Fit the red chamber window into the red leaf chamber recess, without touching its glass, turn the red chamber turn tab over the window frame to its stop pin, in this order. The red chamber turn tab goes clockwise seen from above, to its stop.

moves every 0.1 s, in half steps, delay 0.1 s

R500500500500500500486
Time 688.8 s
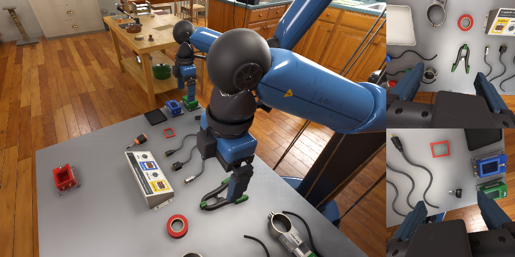C542 R496612419500600500460500591094e574570422 L516587305500600500460500591094e591552316

R495500496500490500500
R487500490500476500500
R478500481500460500500
R471502476500446500500
R471506476500440500500
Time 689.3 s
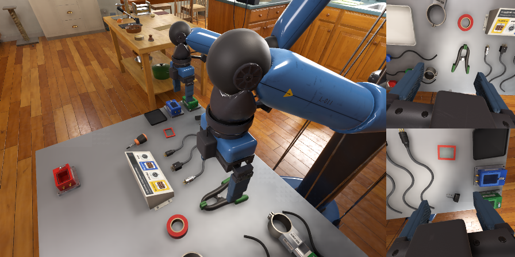C542 R491613415500600501435500576080e569568421 L516587305500600500460500591094e591552316

R470508478499438502500
R472508479499436502500
R476510481500436500500 L502498501
R478514481500438500500
R478518481500438500500
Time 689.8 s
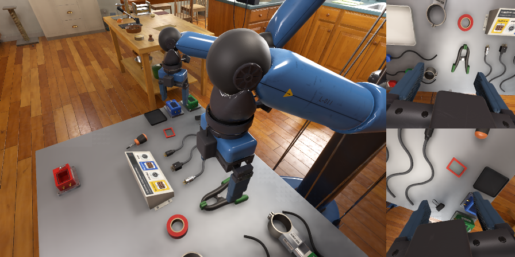C542 R484616409500600500403500525080e563564418 L516587305500600500460500591094e591552316

R478520481499438502500
R479524484499438502500
R480524487500444500500
R485522489500454500500
R491518492499468502500
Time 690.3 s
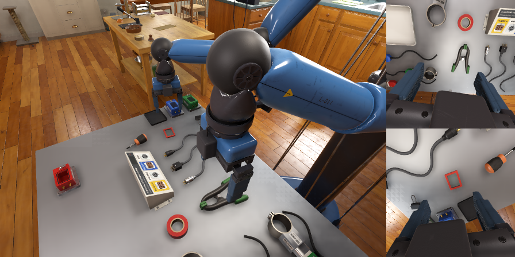C542 R478622405500600500403501475080e558561416 L516587305500600500460500591094e591552316

R496514494500482500500
R497508497500492500500
R498504499
R500504500
hold
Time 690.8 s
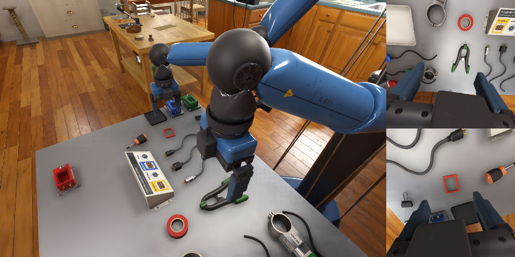C542 R477625404500600500407500463080e556559416 L516587305500600500460500591094e591552316

hold
hold
R500504500 L500504500
R500516500e500518500 L500518500e500518500
R500532500e500536500 L502534501e500536500
R500546500e502544501 L500546500e502544501
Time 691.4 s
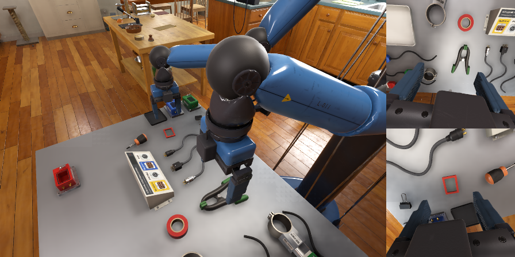C542 R477629404500600500407500463080e556563416 L516592305500600500460500591094e591556316

R500552500e500540500 L498552499e502544501
R500548500e500540500 L500548500e502542501
R500538500e500540500 L502538501e500540500
R500536500e500540500 L502536501e500540500
R502534501e502542501 L502534501e498540499
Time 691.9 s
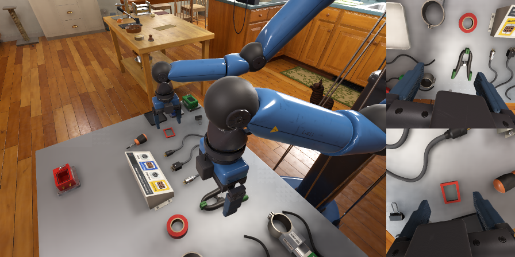C542 R477641404500600500407500463080e555572416 L516603305500600500460500591094e592566316

R502524501e502540501 L500524500e496534498
hold
R500500500
hold
hold
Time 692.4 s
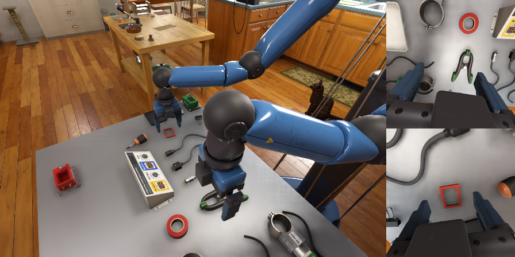C542 R477645404500600500407500463080e556579416 L516607305500600500460500591094e591572316

hold
R500516500500500500478
R500530500
R500534500500502500500
R500530500
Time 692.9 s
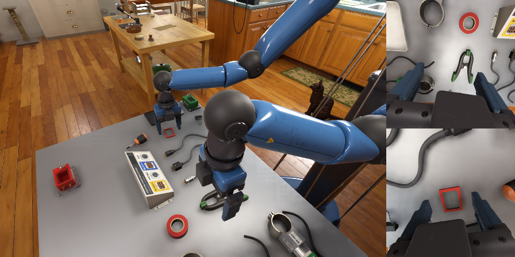C542 R477650404500600500407500463061e555579416 L516607305500600500460500591094e591572316

R502524501
R502514501499500502500
R500506500
hold
hold
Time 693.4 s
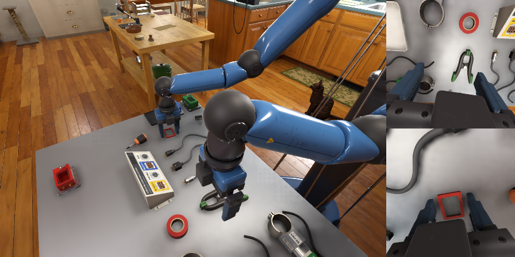C542 R477654404500600500407500464058e554578416 L516607305500600500460500591094e591572316

R502500501500500500477
hold
hold
hold
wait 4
R500480500500504500500
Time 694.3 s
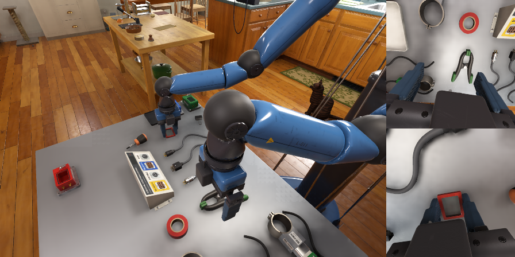C542 R477654404500600500407500464042e555578416 L516607305500600500460500591094e591572316

R500460500500512500500
R500440500500528500500
R502428501501544498500
R500426500501546498500
R500436500499540497500
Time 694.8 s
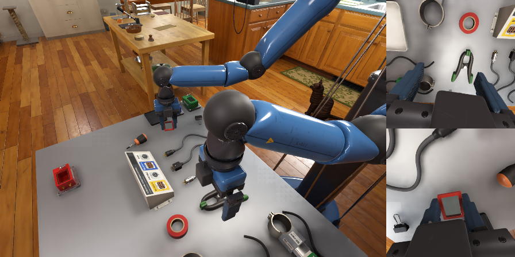C542 R477640405499600500401500488042e556580416 L516607305500600500460500591094e591572316

R500452500498530499500
R500468500500518500500
R500484500501508498500
R500494500
R500498500500500500500
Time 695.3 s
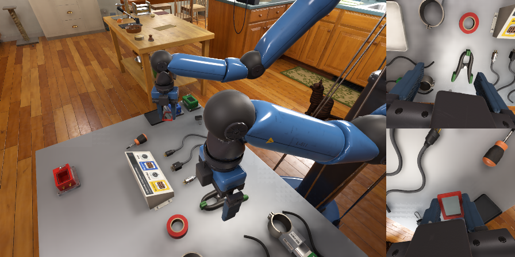C542 R477630404500600500400500508042e555579416 L516607305500600500460500591094e591572316

hold
hold
B499499501
B498497503
R502500501 B497495505
B496493506
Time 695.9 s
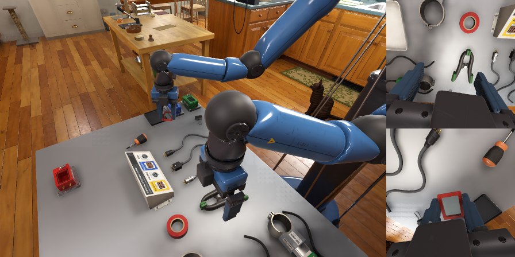C542 R477630404500600500400500507042e556579416 L517607305500600500459500591094e592572317

B494490508
B493488510
B492486512
L502498501 B491484514
B489482516
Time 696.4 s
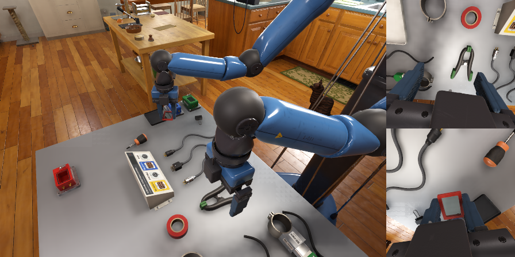C542 R477631405500600500400500503042e555579420 L521607308500600500455500589094e596572322

B488480518
B487478520
B486476521
B485475522
B484472524
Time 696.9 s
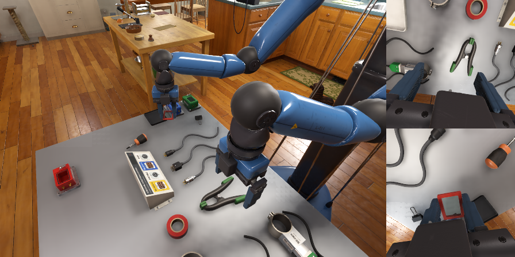C542 R477631406500600500400500495042e554579427 L528607312500600500448500586094e602572333

B483470526
B482469528
B481468529
B481466530
B480464532
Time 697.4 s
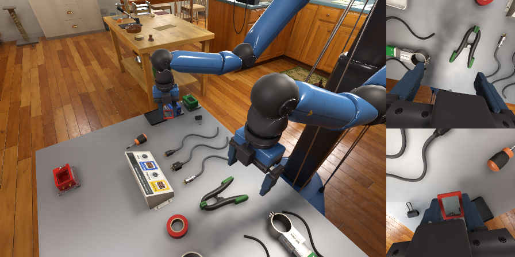C542 R478630407500600500401500485042e551579437 L538607320500600500439500579094e609572348

B479462533
B478461534
B477460535
B476459536
B476457537
